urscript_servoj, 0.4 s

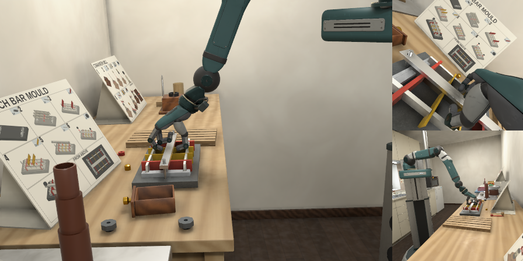R joints -60 77 80 -15 2, 356 551 50, -1 2 -100, 52 85 1, 23, tips 17 21 108, 17 73 108, 6 44 68. Torso joints 869. Base. Camera -673 1006 412, 85 -45 -26, -48 -88 -5
servoj([-1.0514, 1.3496, 1.4010, -0.2647, 0.0354])
rq_move(195)
set_thumb([0.017, 0.021, 0.108])
set_index([0.017, 0.073, 0.108])
set_middle([0.006, 0.044, 0.068])
set_torso([0.869])
set_base([0.000, 0.000, 0.0000])

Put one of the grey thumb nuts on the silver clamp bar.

servoj([-1.0518, 1.2966, 1.4465, -0.2576, 0.0357])
rq_move(198)
set_thumb([0.016, 0.021, 0.106])
set_index([0.016, 0.073, 0.107])
set_middle([0.006, 0.043, 0.073])
set_base([0.000, 0.000, -0.0001])
